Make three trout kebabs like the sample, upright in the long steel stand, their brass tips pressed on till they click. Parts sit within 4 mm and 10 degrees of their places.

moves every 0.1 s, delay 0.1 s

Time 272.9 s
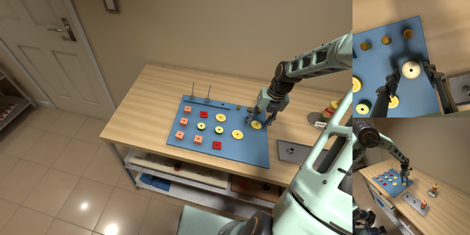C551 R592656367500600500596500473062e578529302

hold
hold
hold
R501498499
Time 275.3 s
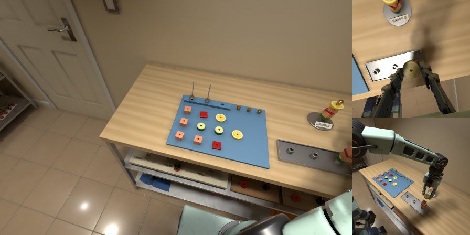C551 R663621327499600501596501473045e598526274

R500500500
hold
R500500499
R498502493
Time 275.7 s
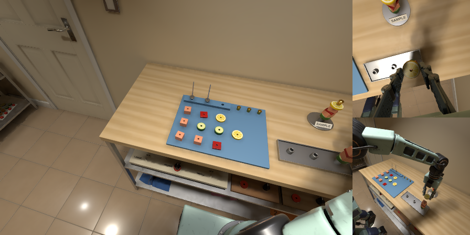C551 R663621327500600501596501473045e598527274

R496504487
R496507486
R497508490
R499509495
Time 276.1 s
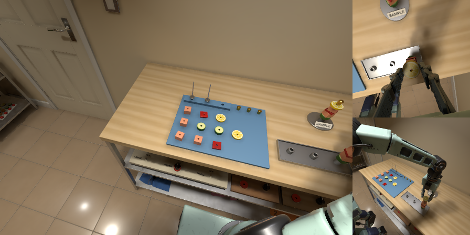C551 R662624322500600501596500473045e597524271

R500509499
R500512500
R500514500
R499512500
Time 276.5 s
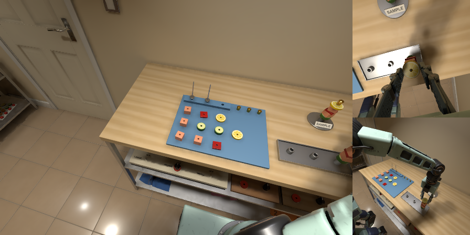C551 R662629321500600500596501473045e598525271

R499509500
R500505500
hold
hold
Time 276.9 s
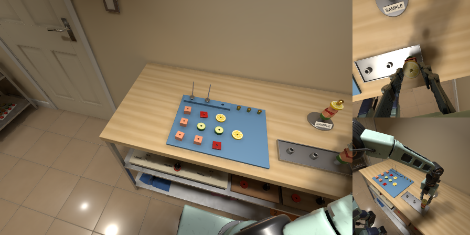C551 R661632321500600500596500473045e599526271

hold
R500500500500500500513
hold
hold
hold
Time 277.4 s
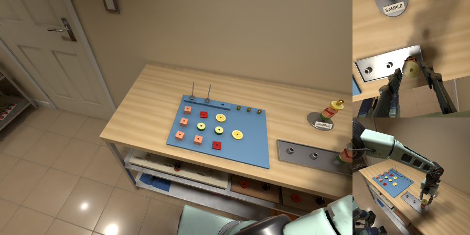C551 R661632321500600500596500473058e599526271

hold
hold
R499493501
R497481503e496495496
R489477512
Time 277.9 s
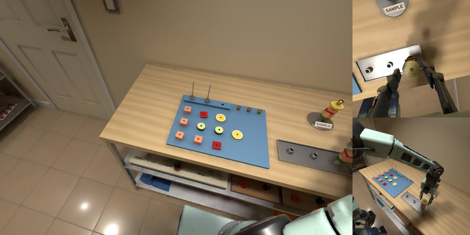C551 R661628322500600501596501473058e598525270

R476483526
R466495538
R463507540
R462514540
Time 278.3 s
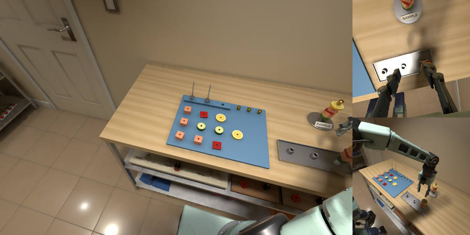C551 R650624334500600500596500473058e594523274

R463517540
R463517539
R463518539
R463518539
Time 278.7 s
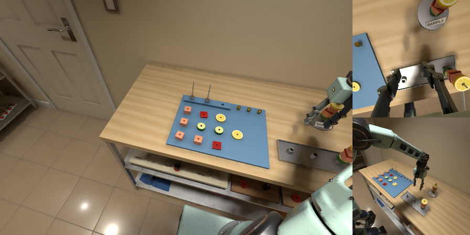C551 R632632353500600500596500473058e589525287

R463518540
R463517539
R463517539
R464518539e493517527
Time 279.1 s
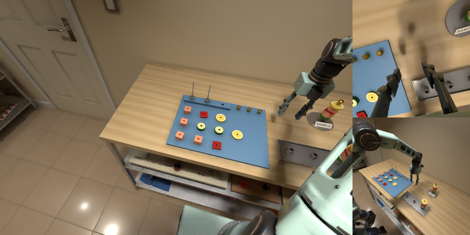C551 R616640371500600500596500473058e585530299

R465518539
R469515534
R476511525
R486506514
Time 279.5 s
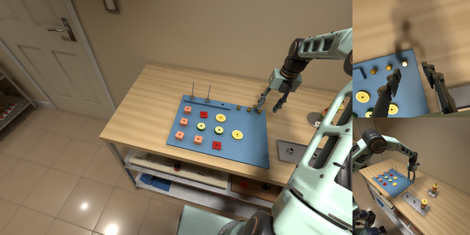C551 R603647385500600500596500473058e581538309

R495502506
hold
hold
hold
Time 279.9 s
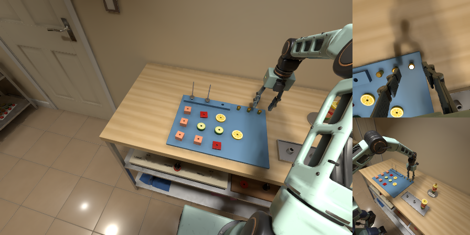C551 R602647387500600500596500473058e580539311

R500509499500500500475
R501518499
R501519499
R500513500
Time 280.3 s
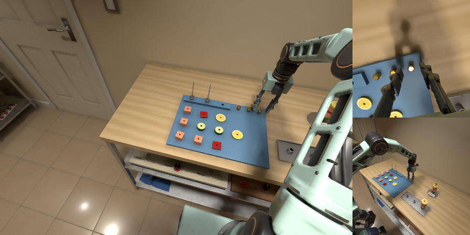C551 R602653386500600500596500473033e581541312

R499507500
hold
hold
hold
R500500500500500500467
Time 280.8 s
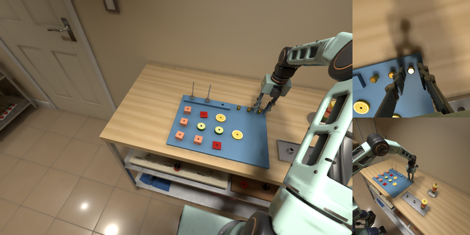C551 R602655386500600500596500473033e582542312

hold
hold
hold
hold
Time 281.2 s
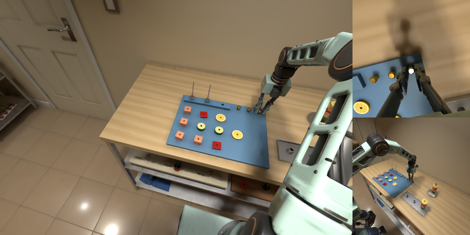C551 R602655386500600500596500473017e582542312

hold
R502494498
R506484494
R515477485
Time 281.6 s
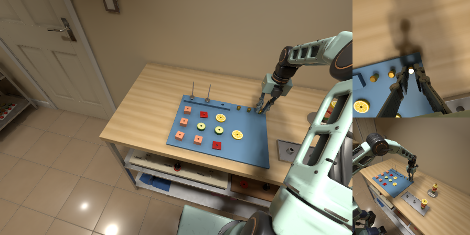C551 R603652385500600500596500473017e582540311

R527476474
R534478465
R536480462
R536481463
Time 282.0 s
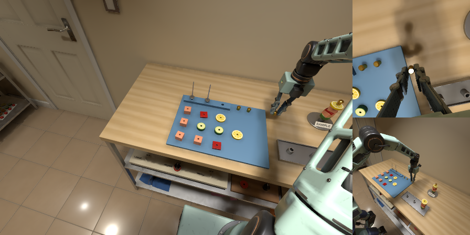C551 R616642372500600501596500473017e585531300

R537481463e512488472
R537481462
R537481463
R536481463
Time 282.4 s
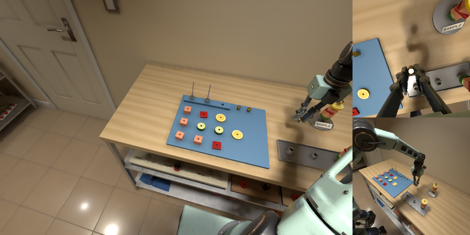C551 R632634355500600501596501473017e590526288

R536481463
R537481462
R537481462
R536483463
